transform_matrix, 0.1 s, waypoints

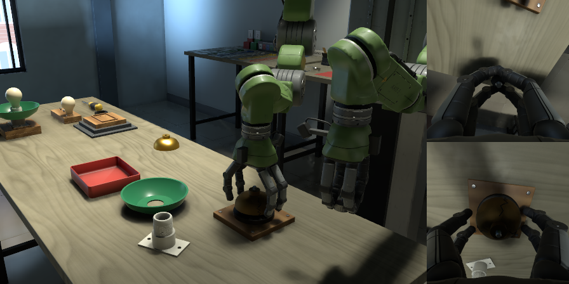R 472 -31 49, 0 0 -100, 0 100 0, 89, tips 18 -52 146, 18 53 147, -18 53 147, -18 -53 147. L 501 188 131, 0 0 -100, -99 -14 0, 0, tips 20 1 146, 18 -5 145, -18 -2 145, -18 5 146. Base. Camera 1129 482 480, -68 -65 -33, -69 72 0
right matrix: -1.000 0.000 0.002 0.472 0.000 1.000 -0.003 -0.031 -0.002 -0.003 -1.000 0.049; gripper: 0.089; thumb: 0.018 -0.052 0.146; index: 0.018 0.053 0.147; middle: -0.018 0.053 0.147; ring: -0.018 -0.053 0.147
left matrix: 0.138 -0.990 0.001 0.501 -0.990 -0.138 0.003 0.188 -0.003 -0.002 -1.000 0.131; gripper: 0.000; thumb: 0.020 0.001 0.146; index: 0.018 -0.005 0.145; middle: -0.018 -0.002 0.145; ring: -0.018 0.005 0.146
base: 0.000 0.000 0.000

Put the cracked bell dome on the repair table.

right matrix: -1.000 0.000 -0.001 0.471 0.000 1.000 0.000 -0.030 0.001 0.000 -1.000 0.049; gripper: 0.079; thumb: 0.018 -0.047 0.146; index: 0.018 0.048 0.147; middle: -0.018 0.048 0.147; ring: -0.018 -0.048 0.147
left matrix: 0.130 -0.992 -0.002 0.501 -0.991 -0.130 0.006 0.189 -0.007 0.002 -1.000 0.131; thumb: 0.019 -0.004 0.143; index: 0.018 0.004 0.142; middle: -0.018 0.004 0.142; ring: -0.018 -0.003 0.142
base: 0.001 0.000 0.000
